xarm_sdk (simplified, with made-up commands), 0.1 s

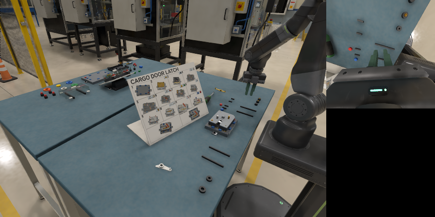R 310 -175 98, 1 1 -100, -92 -38 -1, 16. Base. Camera 141 887 553, 51 -69 -52, -80 -60 2
arm.set_servo_cartesian([310.1, -175.4, 97.7, -179.4, 0.6, -67.5])
arm.set_gripper_position(121)
base.move(0.0, 0.0, 0.0)

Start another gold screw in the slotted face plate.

arm.set_servo_cartesian([296.0, -237.5, 97.5, -180.0, -0.1, -55.0])
base.move(0.1, -0.1, 0.0)
